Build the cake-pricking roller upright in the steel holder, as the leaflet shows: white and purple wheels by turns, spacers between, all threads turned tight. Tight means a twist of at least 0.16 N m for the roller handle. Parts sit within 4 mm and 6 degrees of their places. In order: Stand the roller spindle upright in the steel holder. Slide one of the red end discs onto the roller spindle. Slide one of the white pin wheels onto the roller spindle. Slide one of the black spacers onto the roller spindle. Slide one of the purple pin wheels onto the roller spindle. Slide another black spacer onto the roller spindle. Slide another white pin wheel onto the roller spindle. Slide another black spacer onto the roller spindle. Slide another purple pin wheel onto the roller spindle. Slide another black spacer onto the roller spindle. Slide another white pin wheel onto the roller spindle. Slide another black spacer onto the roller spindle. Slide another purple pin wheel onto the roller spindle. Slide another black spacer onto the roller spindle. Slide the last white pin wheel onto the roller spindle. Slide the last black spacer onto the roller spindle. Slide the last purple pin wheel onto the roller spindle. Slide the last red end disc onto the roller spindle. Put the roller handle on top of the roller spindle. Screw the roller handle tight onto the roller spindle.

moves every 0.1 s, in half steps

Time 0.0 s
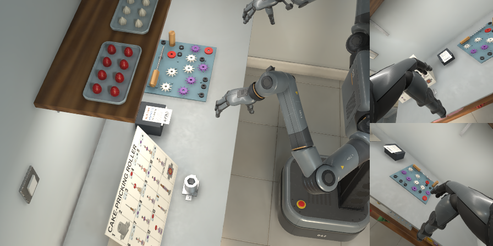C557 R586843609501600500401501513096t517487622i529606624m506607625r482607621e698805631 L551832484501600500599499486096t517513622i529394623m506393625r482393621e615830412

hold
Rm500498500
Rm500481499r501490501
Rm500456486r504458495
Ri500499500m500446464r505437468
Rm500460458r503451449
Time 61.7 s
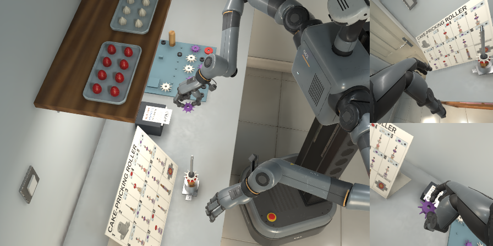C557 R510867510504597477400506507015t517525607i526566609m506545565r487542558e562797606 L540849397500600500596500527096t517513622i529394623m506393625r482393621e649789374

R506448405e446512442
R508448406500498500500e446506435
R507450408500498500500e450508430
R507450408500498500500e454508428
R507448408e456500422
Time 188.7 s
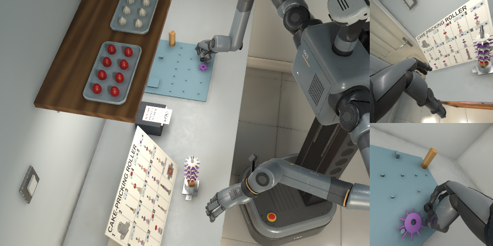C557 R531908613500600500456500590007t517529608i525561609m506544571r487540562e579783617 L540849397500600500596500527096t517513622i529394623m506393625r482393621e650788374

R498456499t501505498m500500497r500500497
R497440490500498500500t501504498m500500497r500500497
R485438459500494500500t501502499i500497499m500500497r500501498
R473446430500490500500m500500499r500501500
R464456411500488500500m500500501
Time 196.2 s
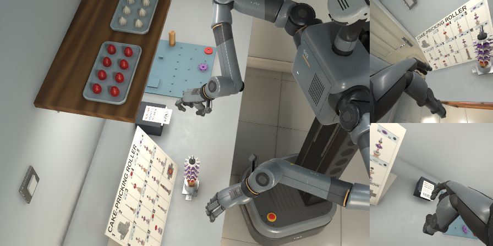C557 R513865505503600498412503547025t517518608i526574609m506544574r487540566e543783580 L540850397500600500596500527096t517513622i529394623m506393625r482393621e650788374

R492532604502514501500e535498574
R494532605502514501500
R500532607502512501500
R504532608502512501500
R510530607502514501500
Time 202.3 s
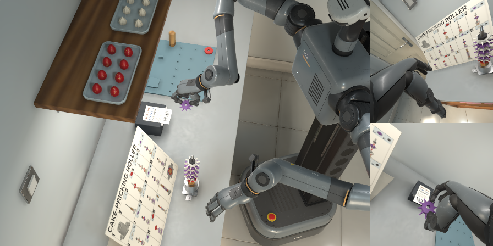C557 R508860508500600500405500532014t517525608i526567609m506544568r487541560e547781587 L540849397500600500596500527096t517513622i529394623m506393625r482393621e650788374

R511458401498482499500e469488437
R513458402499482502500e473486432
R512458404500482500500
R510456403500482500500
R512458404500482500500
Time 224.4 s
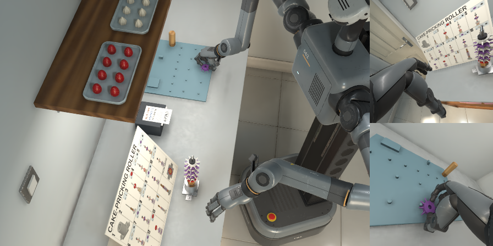C557 R533909601500600500422500563016t517523607i526567609m506544575r487540567e582783619 L540849397500600500596500527096t517513622i529394623m506393625r482393621e649788374

Rt501500500i500499500
Rt501502500i500497499m500500497r500500498
Rr500500497
Rt500503500i500495499m500500497r500500497
R500502500m500500497r500500497
R499492502m500500497r500500497
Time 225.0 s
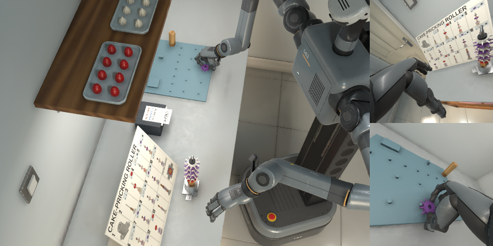C557 R533908600500600500422500563015t517524608i526567609m506544571r487540563e582783619 L540849397499600500596500527096t517513622i529394623m506393625r482393621e649788374

R500480500m500500497r500500497
R498458499
R496440492t501504498i500495498m500500497r500501498
R484438465500496500500
R465444436500492500500
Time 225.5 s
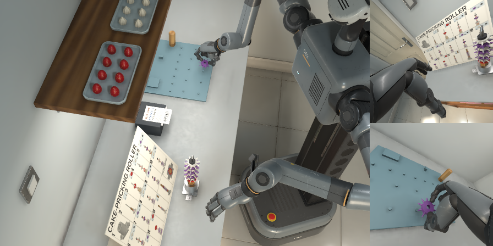C557 R532897597500600500422500562014t517524608i526566609m506544566r487541559e587776620 L540849397499600500596500527096t517513622i529394623m506393625r482393621e649788374

R451454419500490500500m500501499r500501499
R449464412500488500500
R450466410500488500500
R453466410500488500500e450512477
R453466410500490500500e446512475
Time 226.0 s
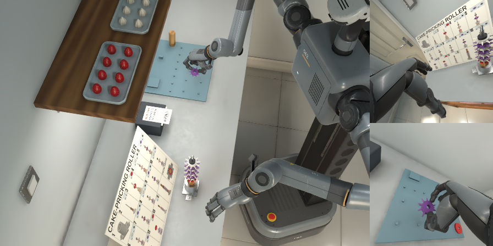C557 R518887574500600500415500553014t517525608i526566609m506545565r487542558e579778617 L540849397500600500596500527096t517513622i529394623m506393625r482393621e649788374

R451464409500488500500e446514469
R457464408500488500500
R462462404500488500500
R470462403500488500500
R477460403500486500500
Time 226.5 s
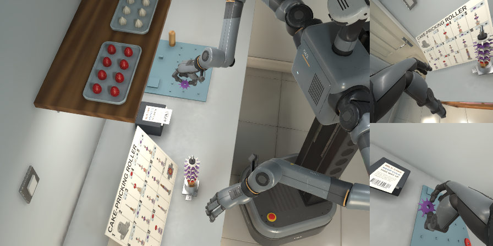C557 R507877548500600500410500544014t517525608i526566609m506545565r487542558e565782608 L540849397500600500596500527096t517513622i529394623m506393625r482393621e650788374

R486460402500486500500
R491460401500486500500e453500455
R497458400499486502500e453496445
R503458400499486502500
R510456400500486500500
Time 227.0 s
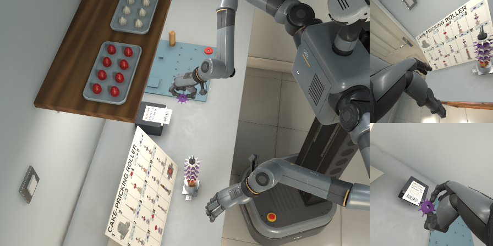C557 R505866522499600500405499532014t517525608i526566609m506545565r487542558e552782595 L540849397500600500596500527096t517513622i529394623m506393625r482393621e649788374

R514456401500486500500
R515458404500486500500e464490438
R515458404498486499500e467488433
R514458401498486499500e470490433
R515458399500486500500e473490425
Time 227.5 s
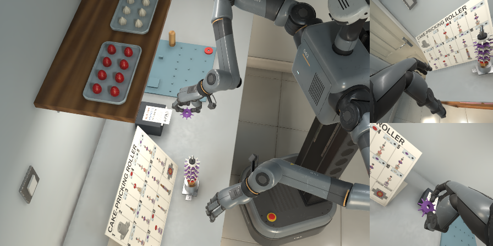C557 R509854495500600500402500519014t517525608i526566609m506545565r487542558e543780578 L540850397500600500596500527096t517513622i529394623m506393625r482393621e649788374

R514456401500486500500
R515456404500486500500
R515456404500486500500
R515462406500488500500
R511472416497490500500e495490429
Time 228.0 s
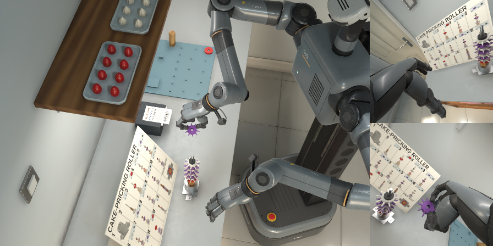C557 R512843468500600501400500507014t517525608i526566609m506545565r487542558e538778557 L540849397500600500596500527096t517513622i529394623m506393625r482393621e649788374

R505484426497494500500
R500494443
R499500457
R500500477
hold
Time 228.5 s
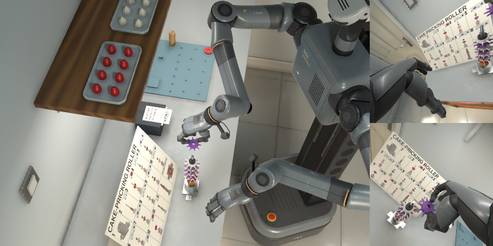C557 R513841454500600500400500504014t517525608i526566609m506545565r487542558e538778544 L540850397500600500596500527096t517513622i529394623m506393625r482393621e649788374

hold
hold
hold
hold
R499500492500506500500
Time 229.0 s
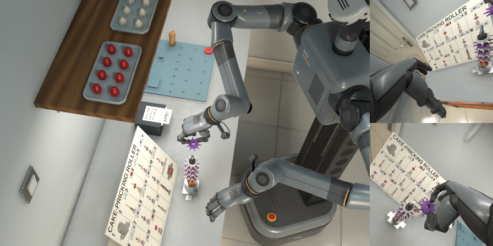C557 R513841454500600499400500504014t517525608i526566609m506545565r487542558e538778544 L540849397500600500596500527096t517513622i529394623m506393625r482393621e649788374

R499502484497514500500
R500504473494524501500
R501506468492530501500
R501506468493528502500
R501506476494524501500
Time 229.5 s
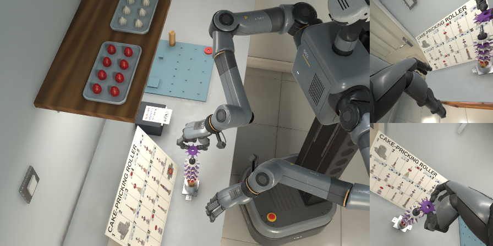C557 R513842447498600495403499525014t517525608i526566609m506545565r487542558e540781534 L540849397500600500596500527096t517513622i529394623m506393625r482393621e649788374

R500514487497514500500e506502475
R500522497e503504490
R500526500
R500528500
R500526500
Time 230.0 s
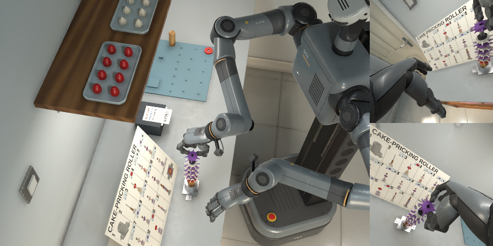C557 R513848445498600494405500531014t517525608i526566609m506545565r487542558e540783531 L540849397500600500596500527096t517513622i529394623m506393625r482393621e650788374

R500526500
R500524500
R502522501t501502499i500496498
R500514500t500501500i500499500
Rt500499500i500501500
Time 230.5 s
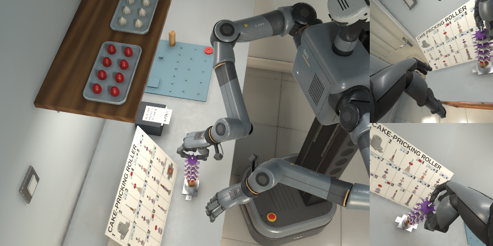C557 R513854445498600494405500531014t517525608i526566609m506545565r487542558e540786530 L540849397500600500596500527096t517513622i529394623m506393625r482393621e650788374

R500500500t500498500i500502500
Rt500497500i500503500
Rt500493500i501508500m500499504r500499504
Rt500495500m500500506r500499505
Rm500500506r500499506
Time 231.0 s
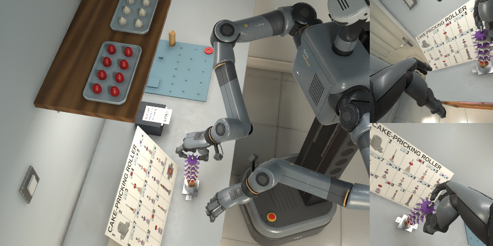C557 R513854445498600494405500531024t517518608i526573609m506544569r487541562e540786530 L540849397500600500596500527096t517513622i529394623m506393625r482393621e650788374

Rm500500505r500499504
R501492506r500500503
R505478514m500500502r500500502
R511474536
R519480562500502500500m500500501e487480560
